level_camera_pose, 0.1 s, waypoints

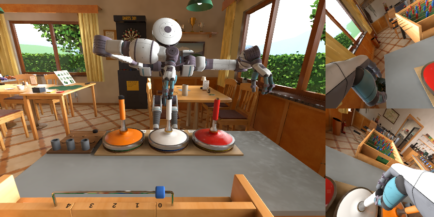R 45 188 884, 0 100 0, -25 0 -97, 23, tips 22 37 153, 31 78 154, 5 82 155. L 606 171 964, 1 100 0, -35 0 94, 50, tips 22 -23 153, 30 -93 155, 6 -94 154. Base. Camera 505, 0 29 96, 100 -1 0
R511547471500600500475500403023t500500500i500500500m500500500 L652543491501600500465500594050t500500500i500500500m500500500 B500500500

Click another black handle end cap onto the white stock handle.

R511547471500600500474500404008t502524492i499486496m502489496 L652543491501600501466499594051t501499500
